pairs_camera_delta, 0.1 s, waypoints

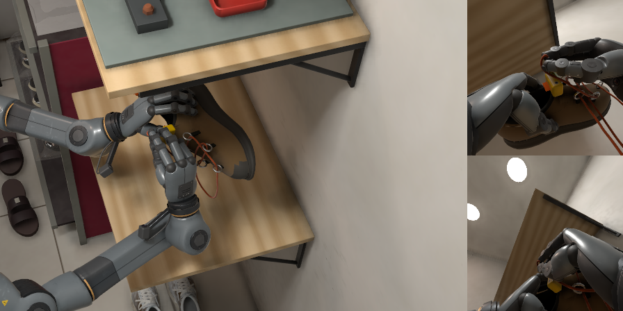R -153 -37 1530, -44 -88 16, 36 -33 -87, 0, tips 18 37 123, 24 54 125, 6 53 124, -14 42 56. L -98 -74 1603, 97 8 24, -24 63 74, 58, tips 17 -9 124, 27 -81 125, 6 -85 125, -16 -88 121. Camera 1558, 5 -59 -81

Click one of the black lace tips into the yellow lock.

R: position x=+8 y=+0 z=+3 rotation rx=+0.0 ry=+0.0 rz=+0.2 grip=-1 thumb thumb_x=+3 thumb_y=+27 thumb_z=-12 index index_x=-1 index_y=-18 index_z=-8 middle middle_x=+0 middle_y=-13 middle_z=-7 ring ring_x=+0 ring_y=+0 ring_z=+1 | L: position x=-3 y=+1 z=-4 rotation rx=-0.1 ry=+0.8 rz=-0.1 grip=-14 thumb thumb_x=+6 thumb_y=-51 thumb_z=-17 index index_x=+0 index_y=+28 index_z=-6 middle middle_x=+0 middle_y=+15 middle_z=-2 ring ring_x=-5 ring_y=+7 ring_z=+0
